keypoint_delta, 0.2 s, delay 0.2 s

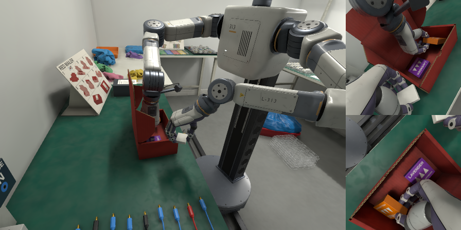R -76 431 654, -28 68 68, 18 73 -66, 14, tips 16 32 124, 21 61 125, 4 61 126, -13 55 122, -28 57 109. L 52 384 489, 0 100 0, 98 0 -19, 31, tips 13 -21 125, 21 -66 125, 4 -67 125, -13 -64 121, -27 -64 110. Base. Camera 496, 3 52 85, 100 -6 0

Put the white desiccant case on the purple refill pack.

R500500502498494508506519482t500489500i500512500m500512500r500516500l498515500 L500500500485500503515500497t500485497i500509498m500507498r501501500 B500500500
